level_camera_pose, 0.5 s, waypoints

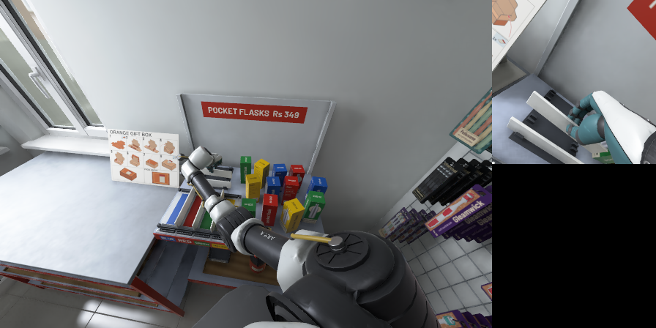R -173 579 631, 1 99 12, 10 -12 99, 1, tips 15 39 124, 23 55 125, 6 54 125, -9 40 60, -21 41 54. Base. Head -40 40. Camera 674, 0 65 76, 100 0 0
R457645408501599512510488599001t500500500i500500500m500500500r500500500l500500500 B500500500 E500500

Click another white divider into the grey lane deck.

R465630392500600501457499590000t500507498i500497499m500496498r500500498l500500498 E501500
